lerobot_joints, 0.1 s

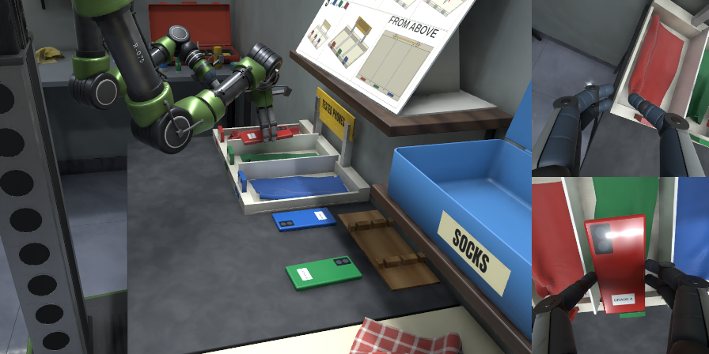R joints -31 13 97 27 -79 127, 510 81 108, 13 -3 -99, -10 -99 1, 64, tips 0 -40 145, 12 41 146, -12 41 146. L joints 38 -11 119 58 -101 71, 445 331 123, 49 -5 -87, 20 -96 17, 21, tips 0 20 145, 12 -18 146, -12 -18 146. Torso joints 626. Base. Camera 72 -1087 625, 31 82 -47, 94 -34 3
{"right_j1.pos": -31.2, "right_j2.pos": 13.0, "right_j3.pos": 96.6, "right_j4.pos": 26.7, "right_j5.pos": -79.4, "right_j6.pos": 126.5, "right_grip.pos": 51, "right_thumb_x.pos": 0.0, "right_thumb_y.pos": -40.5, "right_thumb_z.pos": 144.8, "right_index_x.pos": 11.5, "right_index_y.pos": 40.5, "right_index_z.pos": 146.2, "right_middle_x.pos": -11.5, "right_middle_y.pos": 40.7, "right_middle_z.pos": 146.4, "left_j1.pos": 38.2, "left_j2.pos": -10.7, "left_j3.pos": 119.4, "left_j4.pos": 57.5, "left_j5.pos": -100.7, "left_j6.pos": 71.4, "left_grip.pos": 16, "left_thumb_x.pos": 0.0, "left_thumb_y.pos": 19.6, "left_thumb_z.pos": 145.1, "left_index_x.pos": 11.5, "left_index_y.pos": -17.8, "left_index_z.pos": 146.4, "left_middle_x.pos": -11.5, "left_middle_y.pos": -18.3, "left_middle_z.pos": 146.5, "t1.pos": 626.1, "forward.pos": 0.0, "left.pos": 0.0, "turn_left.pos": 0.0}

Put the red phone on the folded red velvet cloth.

{"right_j1.pos": -34.4, "right_j2.pos": 19.4, "right_j3.pos": 87.5, "right_j4.pos": 26.2, "right_j5.pos": -75.8, "right_j6.pos": 128.5, "right_grip.pos": 39, "right_thumb_x.pos": 0.0, "right_thumb_y.pos": -16.7, "right_thumb_z.pos": 140.3, "right_index_x.pos": 11.5, "right_index_y.pos": 20.5, "right_index_z.pos": 143.2, "right_middle_x.pos": -11.5, "right_middle_y.pos": 20.7, "right_middle_z.pos": 143.4, "left_j1.pos": 38.2, "left_j2.pos": -10.7, "left_j3.pos": 119.4, "left_j4.pos": 57.6, "left_j5.pos": -100.7, "left_j6.pos": 71.3, "left_grip.pos": 17, "left_thumb_x.pos": 0.0, "left_thumb_y.pos": 19.8, "left_thumb_z.pos": 145.2, "left_index_x.pos": 11.5, "left_index_y.pos": -17.8, "left_index_z.pos": 146.5, "left_middle_x.pos": -11.5, "left_middle_y.pos": -18.7, "left_middle_z.pos": 146.8, "t1.pos": 626.2, "forward.pos": 0.0, "left.pos": 0.0, "turn_left.pos": 0.0}
